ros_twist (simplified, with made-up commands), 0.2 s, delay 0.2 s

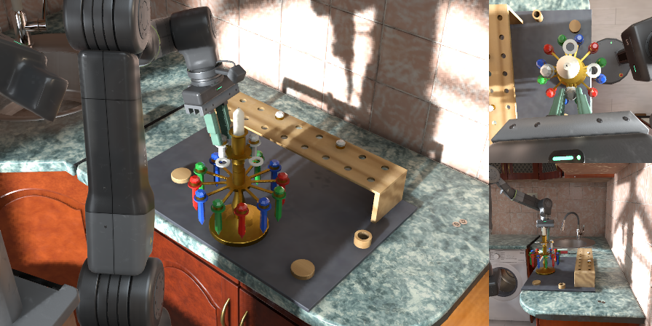R 479 15 225, -7 -25 -97, -97 26 0, 20. Base. Camera -538 -454 996, 74 30 -60, 38 -92 0

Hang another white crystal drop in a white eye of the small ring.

twist: {linear: {x: 0.000, y: 0.000, z: 0.000}, angular: {x: 0.00, y: 0.00, z: 0.00}}
gripper: {position: 0.032}
cmd_vel: {linear: {x: 0.000, y: 0.000}, angular: {z: 0.00}}
